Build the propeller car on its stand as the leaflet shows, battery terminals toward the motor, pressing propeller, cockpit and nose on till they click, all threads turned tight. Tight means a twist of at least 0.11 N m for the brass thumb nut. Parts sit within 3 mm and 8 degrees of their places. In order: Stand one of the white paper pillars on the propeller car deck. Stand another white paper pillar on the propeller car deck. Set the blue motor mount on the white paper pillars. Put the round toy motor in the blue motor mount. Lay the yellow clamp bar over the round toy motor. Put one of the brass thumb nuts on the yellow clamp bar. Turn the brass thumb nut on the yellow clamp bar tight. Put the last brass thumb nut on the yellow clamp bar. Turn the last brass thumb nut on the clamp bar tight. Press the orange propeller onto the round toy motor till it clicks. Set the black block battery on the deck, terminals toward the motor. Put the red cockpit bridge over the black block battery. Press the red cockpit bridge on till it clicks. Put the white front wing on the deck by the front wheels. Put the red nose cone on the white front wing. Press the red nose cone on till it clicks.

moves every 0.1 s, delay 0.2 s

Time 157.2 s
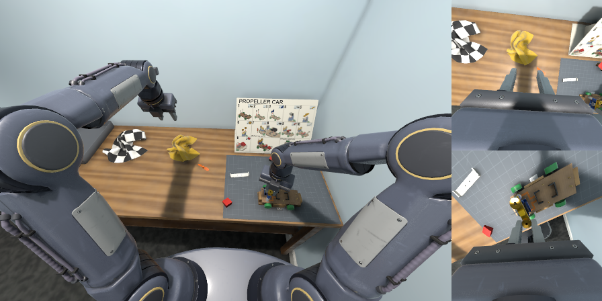C548 R541654329500600500586500449019e564538280 L439601381502591541600500496044e435535280

R501499499500556500500
R501499499500555500500
R501499499500549500500
R500500499500542500500
R500500499500533499500
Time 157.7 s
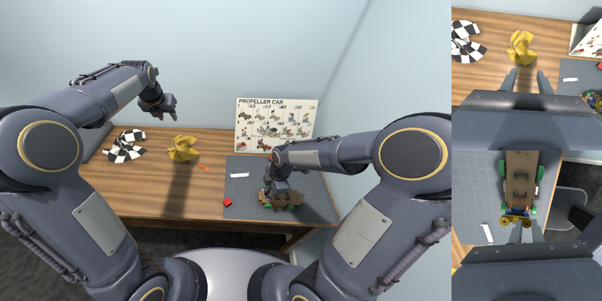C548 R541654329500600500504500400019e558536279 L439601381502591541600500496044e435535280

R500499499500527500500
R501499499500524500500
R501499499500524500500
R500500499500524500500
R500500499500524500500
